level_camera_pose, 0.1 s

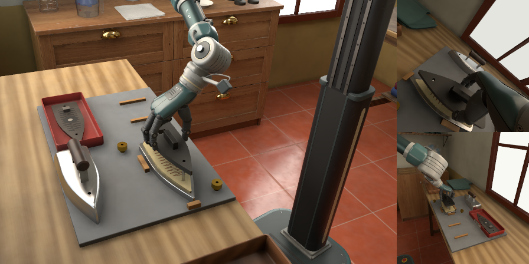R -41 575 821, -1 100 -2, -90 -2 -44, 65, tips 14 7 125, 23 86 126, 6 87 126, -10 43 56, -22 41 51. Base. Camera 669, 3 55 83, 100 -5 0
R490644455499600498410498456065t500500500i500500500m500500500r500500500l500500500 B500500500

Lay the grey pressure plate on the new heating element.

R490644455499600498410498456050t504550486i498475496m500475493r500499500
